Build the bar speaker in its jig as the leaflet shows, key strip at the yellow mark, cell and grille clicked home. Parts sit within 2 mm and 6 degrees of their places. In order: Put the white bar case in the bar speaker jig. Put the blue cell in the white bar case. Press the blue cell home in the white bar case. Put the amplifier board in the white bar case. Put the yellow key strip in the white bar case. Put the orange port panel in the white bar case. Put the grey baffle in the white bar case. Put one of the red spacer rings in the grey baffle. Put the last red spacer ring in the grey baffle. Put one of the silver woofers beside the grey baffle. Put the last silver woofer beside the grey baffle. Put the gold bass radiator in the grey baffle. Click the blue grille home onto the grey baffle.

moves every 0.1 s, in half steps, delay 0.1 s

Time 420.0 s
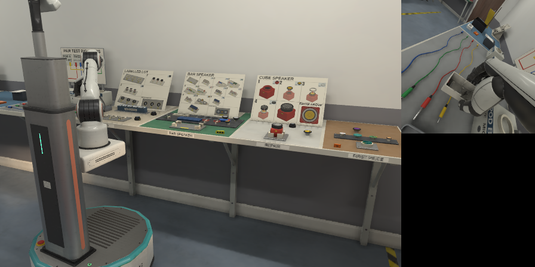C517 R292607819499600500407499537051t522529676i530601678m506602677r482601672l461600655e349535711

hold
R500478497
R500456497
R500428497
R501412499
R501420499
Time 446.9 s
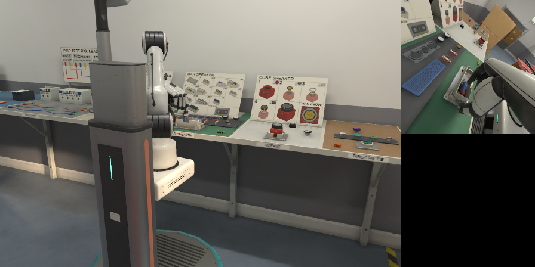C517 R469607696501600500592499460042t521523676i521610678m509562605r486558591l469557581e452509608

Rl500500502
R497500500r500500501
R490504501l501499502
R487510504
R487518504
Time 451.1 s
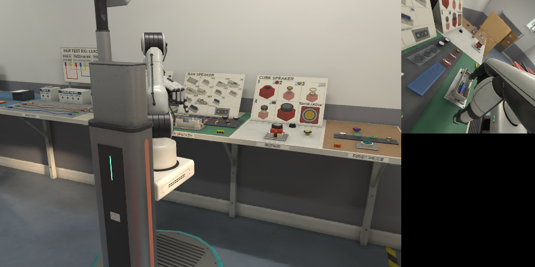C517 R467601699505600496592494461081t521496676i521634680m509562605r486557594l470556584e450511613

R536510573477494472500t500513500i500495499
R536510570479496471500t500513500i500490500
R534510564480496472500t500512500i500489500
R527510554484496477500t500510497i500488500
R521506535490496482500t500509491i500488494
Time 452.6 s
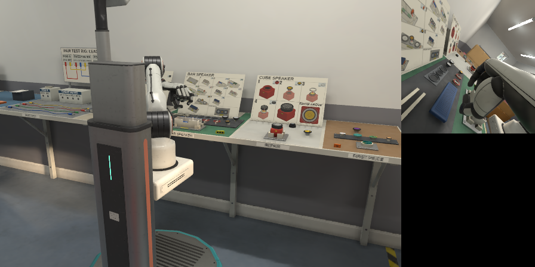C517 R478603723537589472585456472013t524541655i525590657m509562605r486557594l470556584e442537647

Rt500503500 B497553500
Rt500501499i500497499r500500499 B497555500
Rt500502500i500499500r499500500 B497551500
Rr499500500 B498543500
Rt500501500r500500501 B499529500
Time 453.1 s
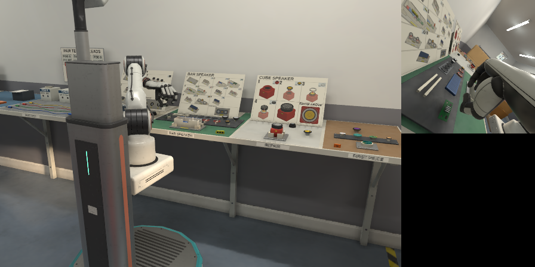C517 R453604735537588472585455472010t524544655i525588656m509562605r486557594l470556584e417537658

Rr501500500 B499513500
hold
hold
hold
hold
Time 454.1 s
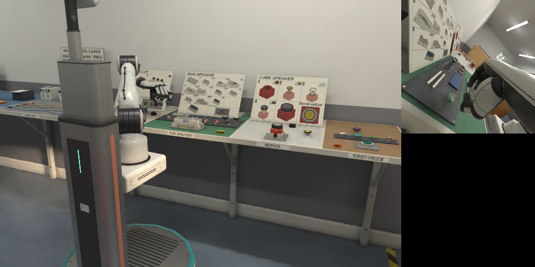C517 R447604738537589472585456472009t524545655i525588657m509562605r486557594l470556584e411538661

R511560503503498500500
R510560502503498500500
R506548500504498502500
R503532500
R501514499
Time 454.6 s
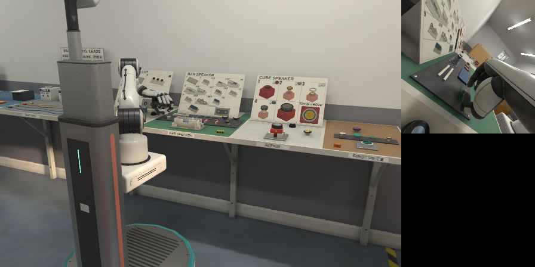C517 R449619739537589474585456472009t524545655i525588657m509562605r486557594l470556584e411541664

hold
R500500497
hold
R501498499
hold
R500496500t500499500
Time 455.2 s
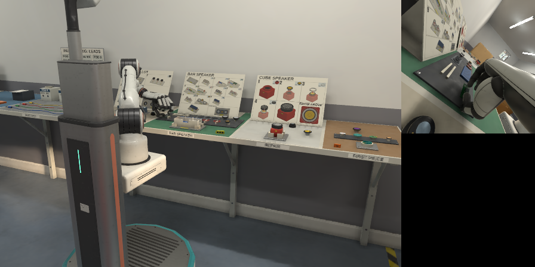C517 R449621740537589475586457472009t524545654i525588657m509562605r486557594l470556584e411542665

R497494500
hold
hold
hold
R503500494
R505502493
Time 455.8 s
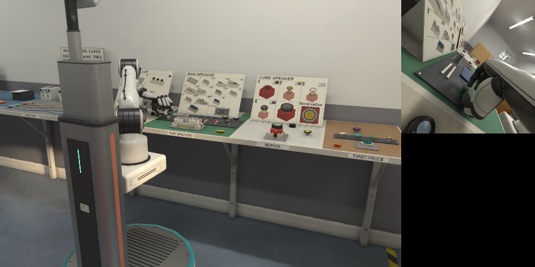C517 R449621740537589475586457472009t524544654i525588657m509562605r486557594l470556584e411542665

hold
hold
Rt500503500i500497500
Rt500505500i500495500
Rt500505500i500495500
Rt500504500i501494500
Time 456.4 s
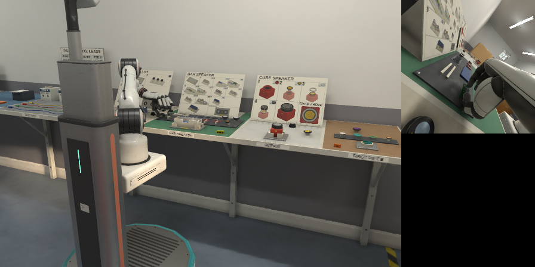C517 R449621739537589475586457472006t524547654i525586657m509562605r486557594l470556584e411541664

Ri501494500
Rt500502500i501494500
Rt500499500i500499499
Rt500501499i500497498m500500499r499500498l500500499
Rt500503498i500497497m500500496r499500496l500500496
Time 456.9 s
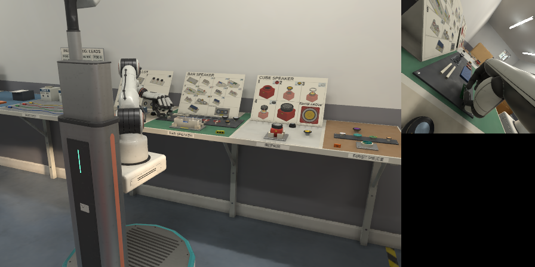C517 R449621739537589475586457472000t524550655i526580658m509562605r486557594l470556584e411541664

R502494496t501504498i501496498m500500495r500500496l501500496
R503486494m500500495r500500496l501501496
R512468486501502501500t501505498i501495498m500500495r500500496l501501496
R521452473501502504500t500506498m500500496r500500496
R539440451504504510500m500500496r500501496l501501497
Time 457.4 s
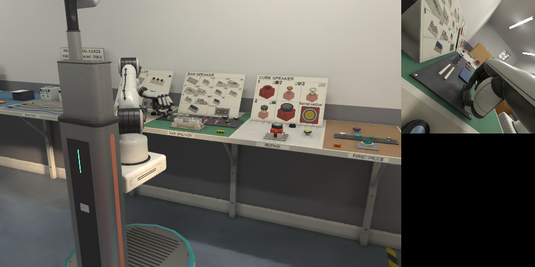C517 R450618738537590475586457472000t525550654i526579657m509562598r486557588l470556579e412539663

R553438433506504513500m500500496r500501496l500501497
R568452417506506516500m500500496r500501496l500501497
R574472406506508519500m500500496r500501496l500501497
R579488399506508519500
R580494398506508519500m500502498r499502498l500501498
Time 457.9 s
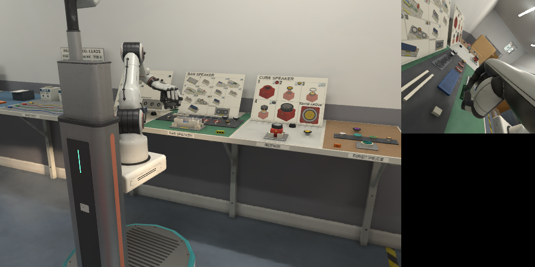C517 R464606720523595478589470466000t524550655i526579657m510562592r486558582l470558574e421519643

R583496395506508519500
R582498397508508517500
R574510403506506516500t502505498m500500499r500502499
R565522417505506514500
R546526440504504510500
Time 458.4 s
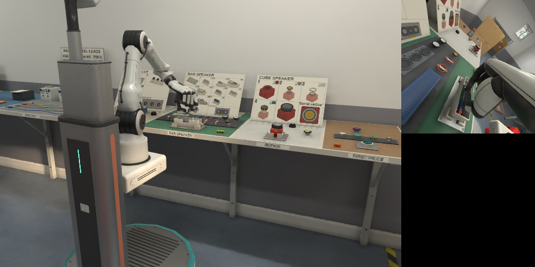C517 R484607694505599485591489459000t524550655i526579657m510564590r486560580l469559572e429508619

R527522465501504504500
R512512484500502500500
R504504496
hold
hold
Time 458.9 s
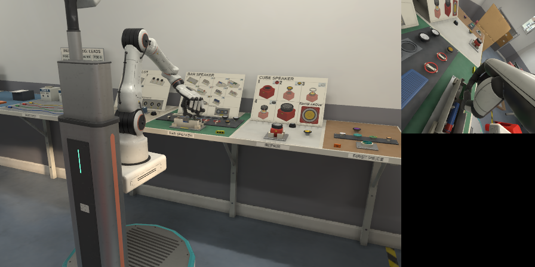C517 R491612685499599487590495457000t525550655i526579657m510564589r486561579l469559572e430506614

R503504500499496499500
R506508503500492500500
R504516502500494500500
R501522499
R499520499
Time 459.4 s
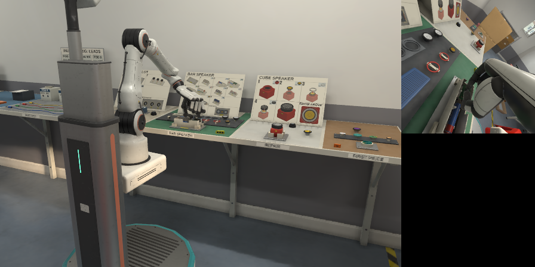C517 R492614685500599486591495460000t525550655i526579657m510564589r486561579l469559572e430507615

R499514499
R499508499
R499506499
R500504497
hold
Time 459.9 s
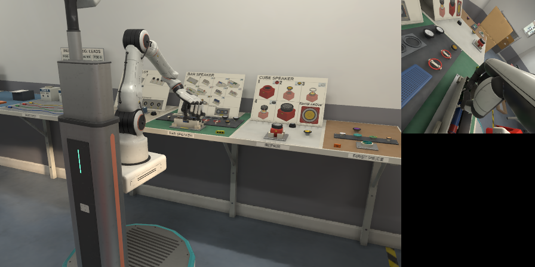C517 R492618685500599486591494460000t525550655i526579657m510564589r486561579l469559572e431507616

hold
R501500499t500506497
R503502500
R501502501
hold
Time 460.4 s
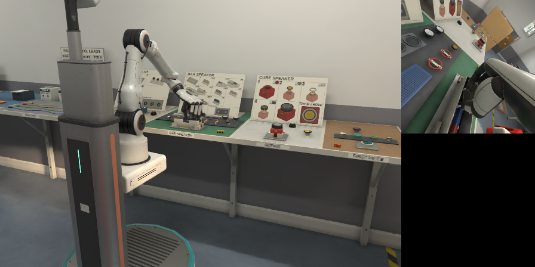C517 R492618685500599487591494460000t525550655i526579657m510564589r486561579l469559572e431507616

R499500499
R499500496
hold
R500500497
hold
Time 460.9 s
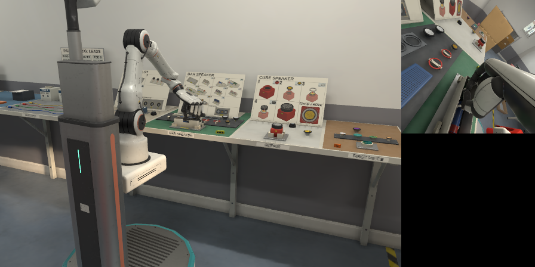C517 R492619685500599487591494460000t525550655i526579657m510564589r486561579l469559572e431507616

hold
Rt500503499i500497499
Rt500500501i500499500
Rt500499500i500501500
Rt500498500i500502500
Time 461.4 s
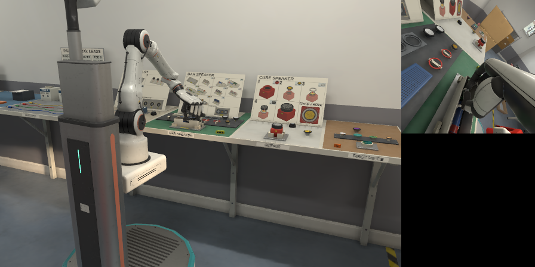C517 R492619685500599486591494460000t525550655i526579657m510564589r486561579l469559572e431507616

Rt500497500i500503500
Rt500496500i500504500
Rt500492500i499510500m500499506r500498505l501498505
Rt500495499i499510499m500499508l500498504
Ri499508499m499499508r500496506l501498508
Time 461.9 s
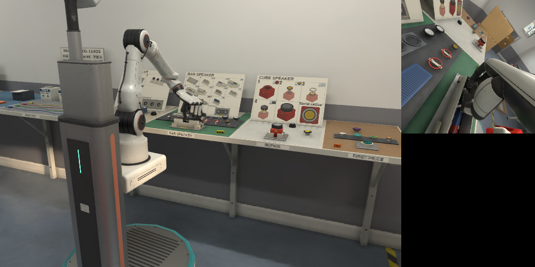C517 R492619685500599486591494460011t525543655i525588657m510563592r486560582l469558575e431507616

Ri500502500m499500509r500498507l500499505
Ri500499500m499500508r500499506
Rm500500506r500501505l500500502
R500494500r500500503l501500502
R501484499r500500503l501500502
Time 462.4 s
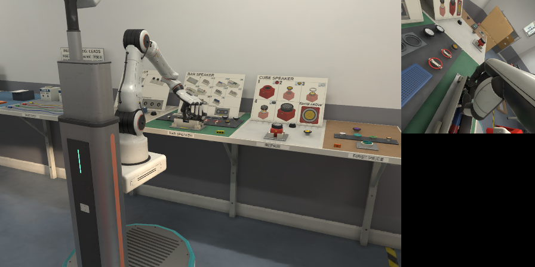C517 R492619685500599486591494460014t525542654i525591656m509562604r486557591l469556581e431507616

R507474493500498500500m500500501l501500502
R519468483503496500500
R540472464506494500500l500499502
R561482442507492499500
R576494429509488498500
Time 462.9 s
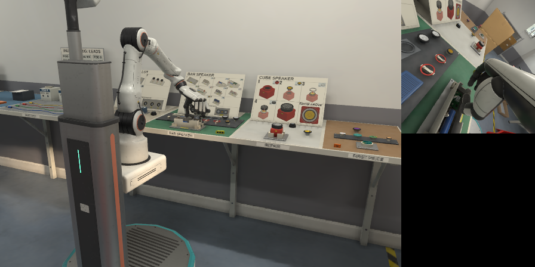C517 R496613682500599488593495463013t525542654i525591656m509562605r486557594l470556584e430506610

R585500424509486498500
R586502422509488498500
R580502425509488498500
R565502438507490496500
R545502457506494495500
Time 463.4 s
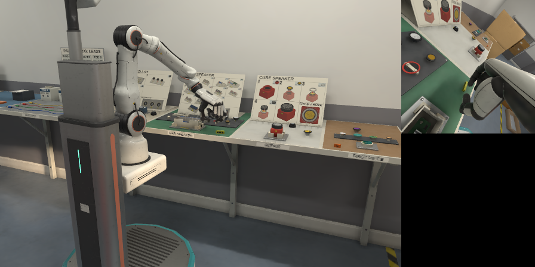C517 R520613661500600497597499475013t525542654i525591656m509562605r486557594l469555585e426504597

R527500476
R510500491500500497500
hold
hold
R499498499
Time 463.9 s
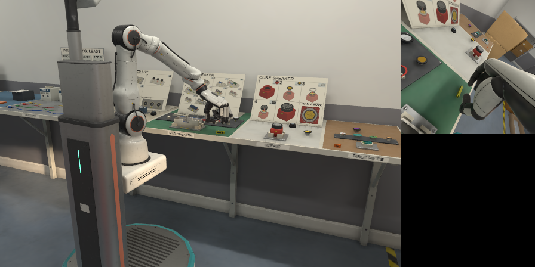C517 R525613657502600499597498476013t525542654i525591656m509562605r486557594l469555585e425504595

R500502500t499494501i499506500
R503508500t498490501i498510500
R507518502t499491501
R510526505
R510534505501500499500t500499500i500501500
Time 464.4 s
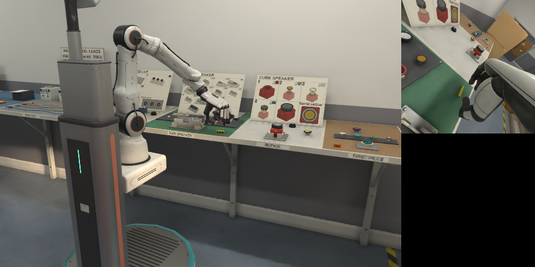C517 R526616657502600499597498476027t523533655i523601656m509562605r486557594l469555585e426504596

R508536503
R504530502
R501518501
R500508500
hold
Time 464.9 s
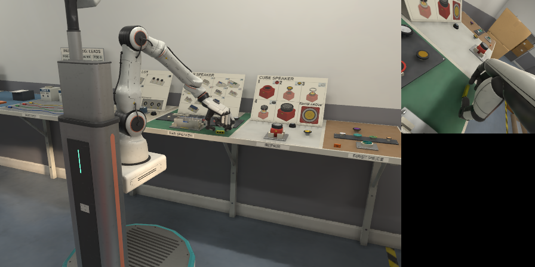C517 R528623658503600500597497476028t523532655i523601656m509562605r486557594l469555585e431504600

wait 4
R497500500
hold
hold
hold
Rt501508500i501494500
Ri501489500
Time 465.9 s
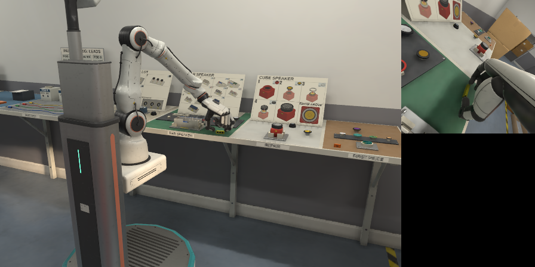C517 R527624658503600500597497476028t523532655i523601656m509562605r486557594l469555585e431504601

Ri501495500
Rt500500499i500499499
Rt500503498i500498498m500500498r500500498l501501498
Rt500503498i500497498m500499495r500500496l501501496
R499496499r500500496
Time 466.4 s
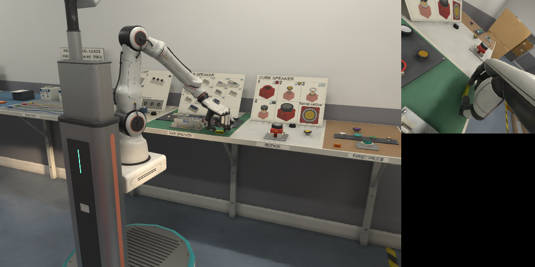C517 R527624658503600500597497476022t524536655i524597656m509562605r486557593l470555584e431504601

R499492499m500500495r500500496l501500496
R494480503500502500500m500500496r500500496l500501497
R484464509m500500496r500501496l500501497
R464446519500504500500m500501497l500501498
R443432530500506500500r499502498
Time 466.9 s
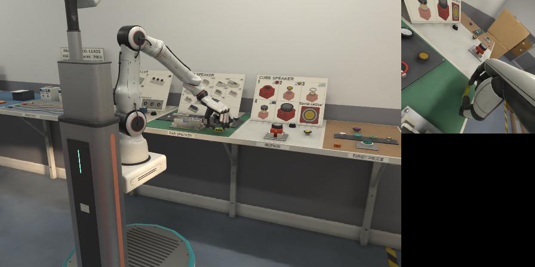C517 R526620659503600500597497475021t524537655i524597656m509561597r486557587l470557578e429504599

R426434540500506500500i500496499m500501498r499501498l500501498
R413452546499508501500t501504499i501496499m500501497r499501497l500501497
R400472553498510504500t501505499i501495499m500501496r500501497
R392488557501510504500t500506498i501494498m500501496r500501497l500501497
R394502555501508504500r500501497
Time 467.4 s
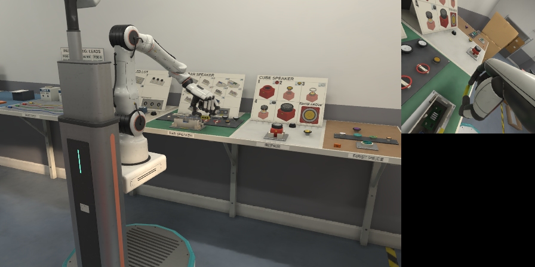C517 R508606668505600499595495469022t524536655i524596656m509563593r486559583l469558575e423504593

R402510553498508504500m500500498r500502498
R420514543500508506500
R446516527r500501499
R472512514501502504500
R488506505
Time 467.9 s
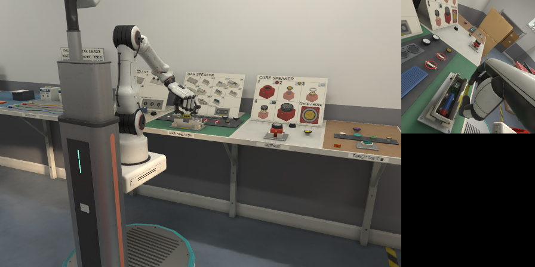C517 R483607682505600499592496461022t524537655i524596657m509564589r486561580l469559573e425504599

hold
Ri501495498
Rt500503499i500496499
R503502497503500500500i500497499m500500502r500499502l501499501
R506506495507498499500m500499504r500499503l501499502
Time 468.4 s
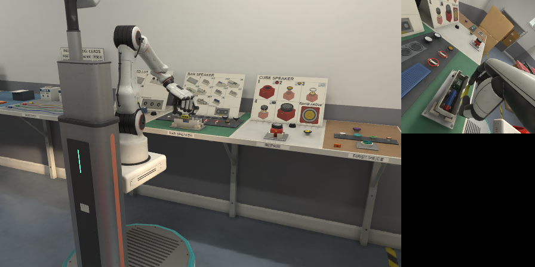C517 R480609683503600499592497461022t524537655i524597657m509564589r486561580l469559573e425504600

R506508495510498499500l501499503
R503506497m500499503r499500502
R500506497
R500504500
hold
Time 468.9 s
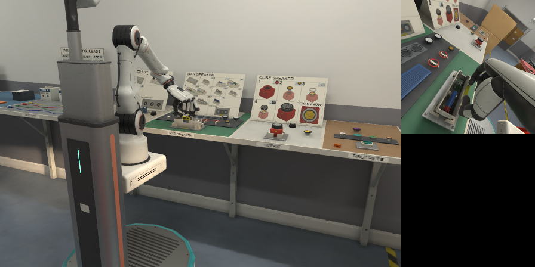C517 R481611683503600504592498462022t524537655i524597657m509562594r485560583l469558576e424504597

R500502497r500499501
hold
R501500499
R503500500
R501500501
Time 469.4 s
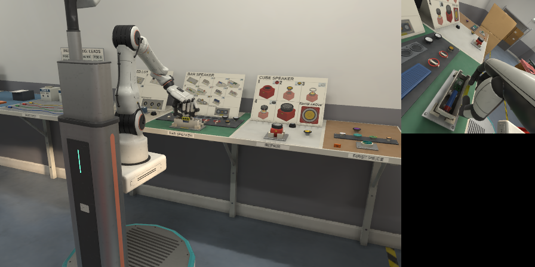C517 R481611683504600504592498462022t524536655i524596657m509562594r486559584l469558576e424504598

hold
R499500499
R497500497
R499500496
R502500496l501500501
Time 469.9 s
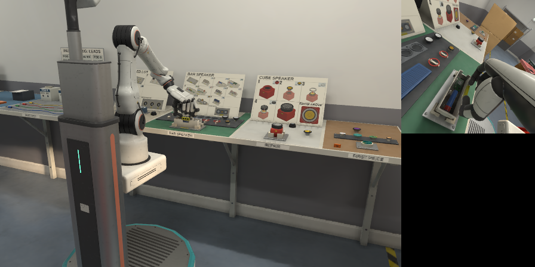C517 R481611683504600504592498461022t524536655i524596657m509562594r486559584l469558576e424504598

R501502499
hold
hold
R501500499
hold
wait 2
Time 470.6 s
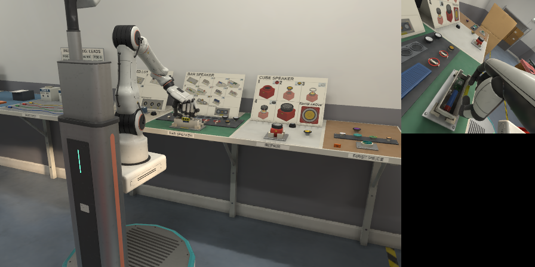C517 R481612683504600504592498462022t524536655i524596657m509562594r486559585l469558577e424504598

hold
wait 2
R501504499
R501508499
R501510499
R501508499l501500500
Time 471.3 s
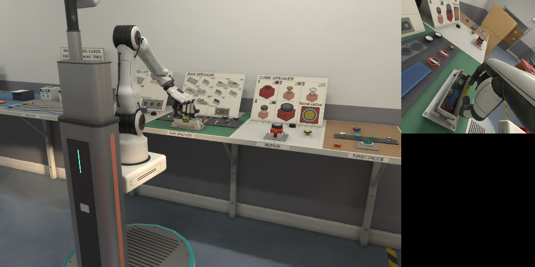C517 R481613683504600504592498462022t524536655i524596656m509562594r486559585l469558577e424504598

Rt501504499i501496498m500501499r500501498l501500499
Rt501505499m500501497r500501497l500501498
Rt501506499i501495498r500501497l500501497
Rt500504499i500497499m500500498r500501497
R501500499t500503499i500498499r500500499l501500500
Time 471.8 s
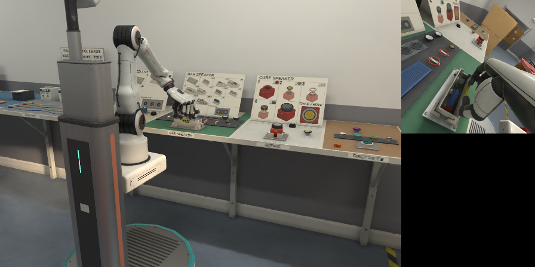C517 R481614683503600504592498462023t524536655i524596656m509563592r486560582l469559575e425504599

Rt500501500i500499500m500500501r500500501l500500501
Rt500499500i500501500
Ri500502500r500500501
Rt500498500i500503500
Rt500497500i500503500
Rt500496500i500503500
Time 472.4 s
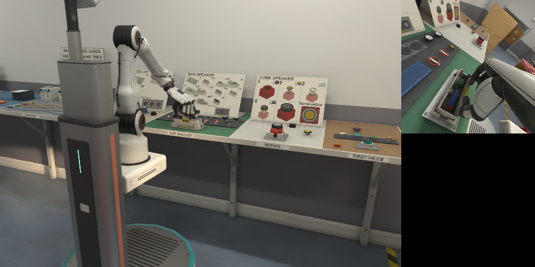C517 R482614683503600504592498462024t524535655i524597656m509563592r486560582l469559575e425504599

Rt500496500
hold
hold
R501498499
R507492496
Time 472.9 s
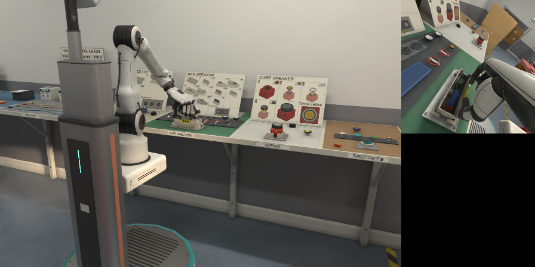C517 R482614683503600504592498462030t524531655i524600656m509563592r486560583l469559575e425504599

R516482491m500500501r500499501l501499501
R541474479499498499500t500501500m500499507r500499503l501497504
R570472467m500500508l500499503
R594474455t500502500m500500508r500499503l500499502
R609476448500500500500m500499506r500500503l501500502
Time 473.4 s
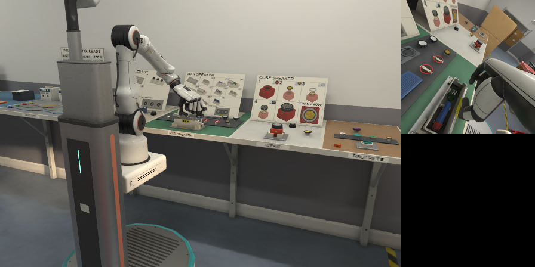C517 R493609678503600504593498463029t524531655i524600656m509563599r486559586l469557578e424504595

R616476444499498499500r500500503l501500503
R615476445497498497500i499500500m500499503r500500503l501500502
R615476445r500500503l500500502
R616476446497500497500r500500503l500500502
R615478445r500500503l500500502
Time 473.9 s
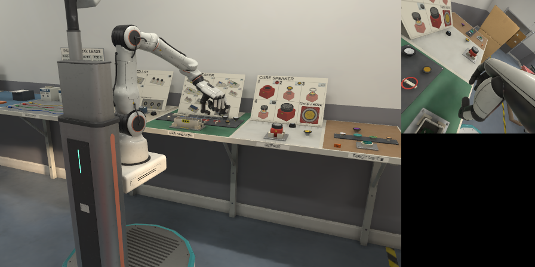C517 R520603665502600503593500464028t524532655i523600656m509561605r486558590l469556581e425504595

R615478445499498496500l501500502
R615478445r500499502
R616476446497500494500l501499501
R616476446496500496500l500499501
R615478445
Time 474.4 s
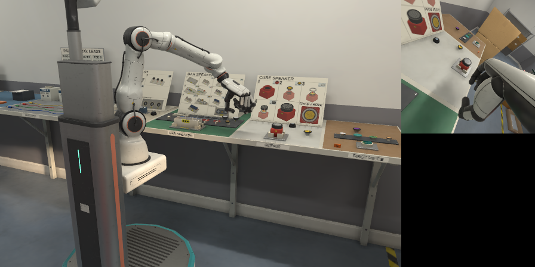C517 R554597649501600502594499466027t524532655i523600656m509561605r486557594l470556584e435505601

R615478445499498496500
R615478445499498496500
R615476445
R613478446497500497500
R609478448
